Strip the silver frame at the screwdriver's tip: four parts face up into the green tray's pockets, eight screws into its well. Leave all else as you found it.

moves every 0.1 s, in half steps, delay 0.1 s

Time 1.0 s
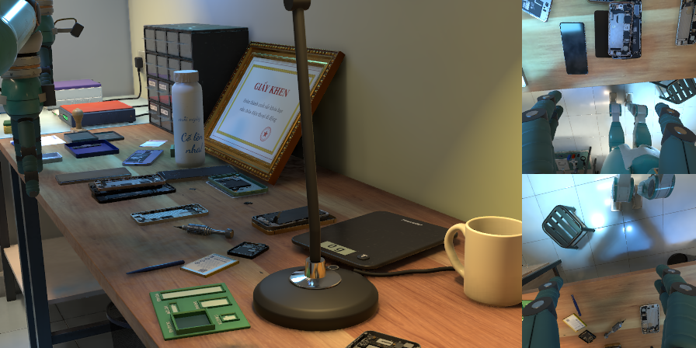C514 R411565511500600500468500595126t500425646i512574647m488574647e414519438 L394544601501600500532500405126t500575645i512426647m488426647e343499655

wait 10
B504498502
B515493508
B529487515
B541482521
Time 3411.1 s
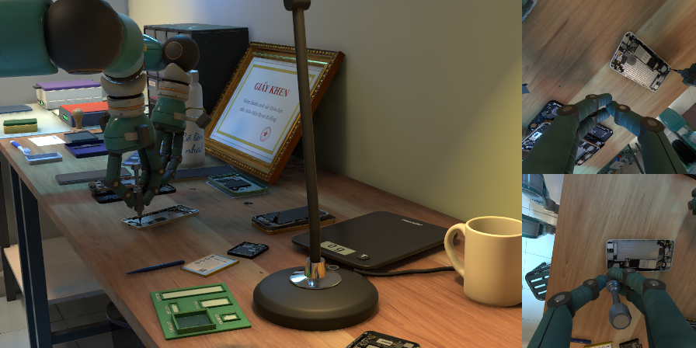C514 R444584541501600510569492572003t500490644i512508646m488512645e447511463 L450583581481595477467471410000t500504645i512496646m488495646e388524608

Rt500520490i500490496m500479490
hold
R500498500
R500492500
Rt500519490i500491496m500480490
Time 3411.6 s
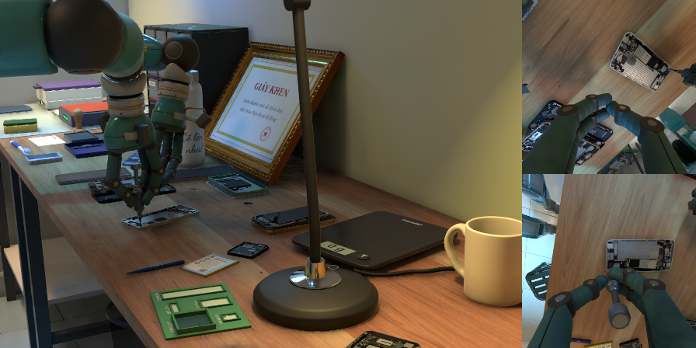C514 R444583541501600510569493572003t500490645i512508646m488512645e447511463 L450583581480595477467471410000t500504645i512496646m488495646e388524608

R498496500t500513494i500496498m500484493
R498500500
R500502500
R500504500i500495498
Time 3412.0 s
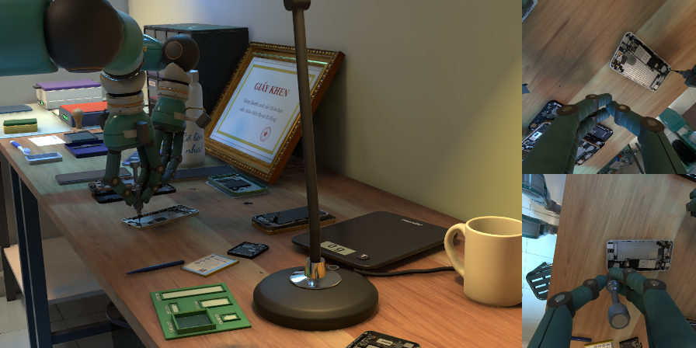C514 R443583541501600510569492572004t500489645i512508646m488512645e447511463 L450583581481595477467471410000t500504645i512496646m488495646e388524608

R500504500
R500504500
R500504500
R500504500t500515493i500494498m500483493
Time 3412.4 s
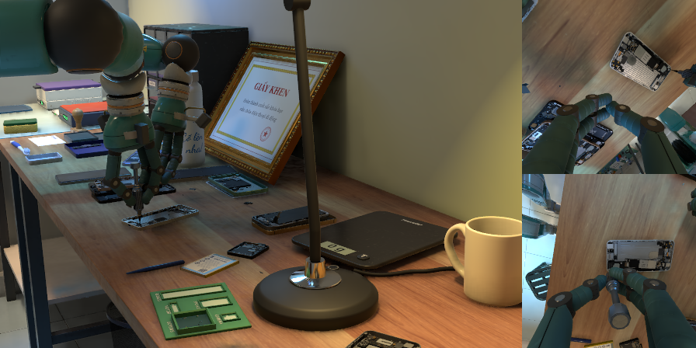C514 R443583541501600510569492572004t500489645i512508646m488512645e447511463 L450583581481595477467471410000t500504645i512496646m488495646e388524608

Rt500517491i500492496m500481491
Rt500519490i500490496m500480490
Rt500520489i500490495m500479489
Rm500479490
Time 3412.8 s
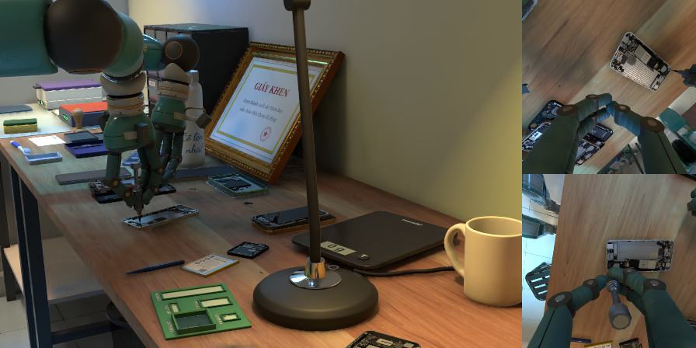C514 R443584542501600510569492572003t500490644i512508646m488512645e447511463 L450583581481595477467471410000t500504645i512496646m488495646e388524608

R500500500i500490496
R500496500e500490500
R500496500t500518490i500491496m500480490
R500496500t500513494i500495498m500484493
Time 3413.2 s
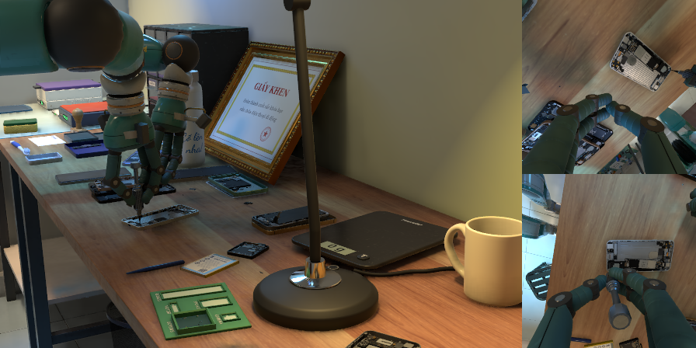C514 R443583542501600510569492572003t500490644i512508646m488512645e447510463 L450583581480595477467471410000t500504645i512496646m488495646e388524609

R500498500
R500502500
R500504500
R500506500
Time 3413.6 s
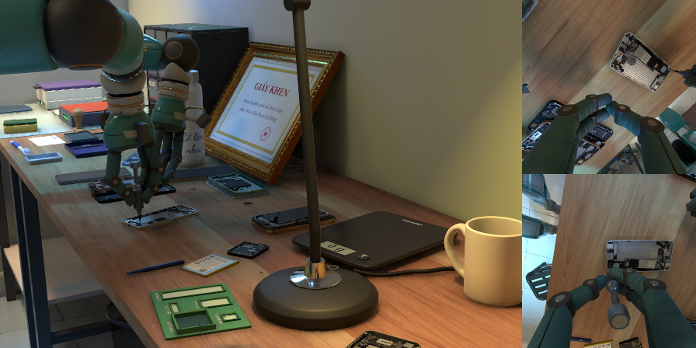C514 R443583542501600510569493572004t500489645i512508646m488512645e447510463 L450583581481595477467471410000t500504645i512496646m488495646e388524609

hold
R500504500t500515493m500483493
Rt500517492i500493497m500481492
Rt500519490i500491496m500480490
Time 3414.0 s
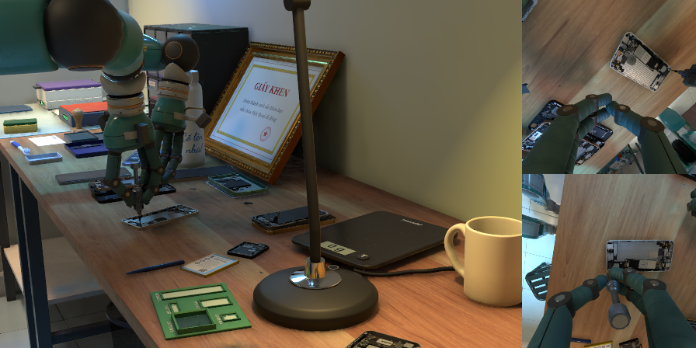C514 R443583542501600510569492572004t500490645i512508646m488512645e447510463 L450583581481595477467471410000t500504645i512496646m488495646e388524609

Rt500520490i500490496m500479490
hold
hold
hold
hold
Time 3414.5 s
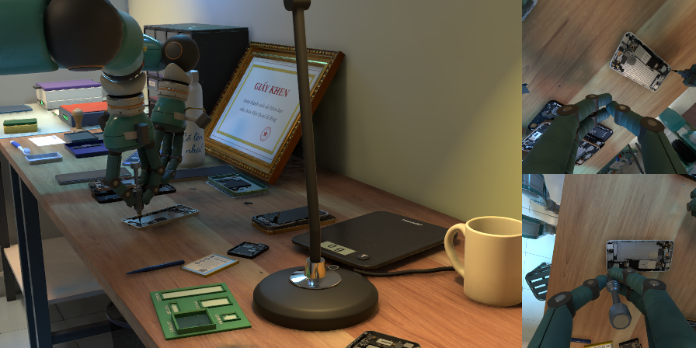C514 R443584542501600510569492572003t500490645i512508646m488512645e447510463 L450583581481595477467471410000t500504645i512496646m488495646e388524609

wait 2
R500500500
R500496500
R498496500
Rt500515493i500494498m500483492
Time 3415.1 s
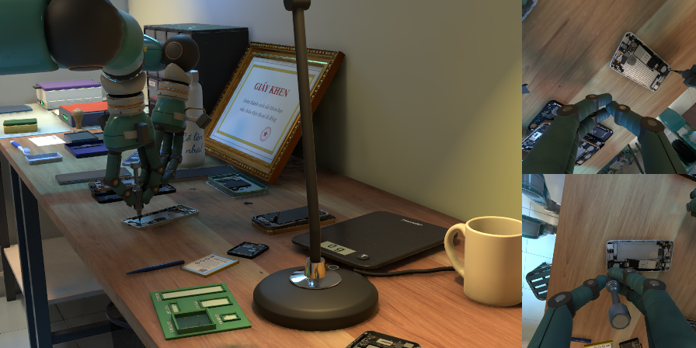C514 R443583542501600510569493572003t500490645i512508646m488512645e447510463 L450583581480595477467471410000t500504645i512496646m488495646e388524609

Rt500513494i500495498m500484493
R500502500
R500504500
R500506500
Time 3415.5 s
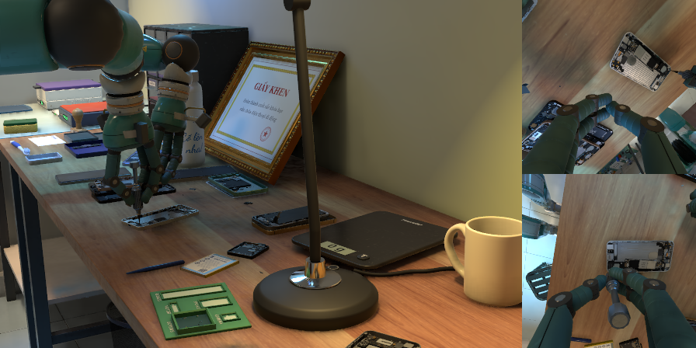C514 R443583542501600510569493572004t500489645i512508646m488512645e447510463 L450583581481595477467471410000t500504645i512496646m488495646e388524609

hold
R500504498t500515492i500494497m500483492
R500506498t500517491i500492496m500481491
Rt500519490i500491496m500480490
